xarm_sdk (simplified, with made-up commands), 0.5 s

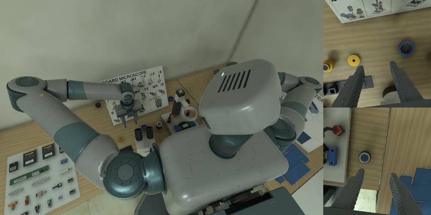R 458 -358 172, 0 0 -100, 17 -98 0, 53. L 464 189 129, 0 0 -100, 16 -99 0, 53. Base. Camera -62 220 909, 59 -24 -77, -29 -95 8
right.set_servo_cartesian([457.8, -357.6, 172.2, 179.9, 0.2, 10.0])
right.set_gripper_position(349)
left.set_servo_cartesian([464.0, 189.4, 128.7, 179.7, 0.1, 9.5])
left.set_gripper_position(350)
base.move(0.0, 0.0, 0.0)

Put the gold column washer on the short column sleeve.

right.set_servo_cartesian([457.8, -357.0, 172.4, 179.8, 0.2, 10.0])
left.set_servo_cartesian([445.5, 261.8, 45.2, 180.1, -0.1, 9.5])
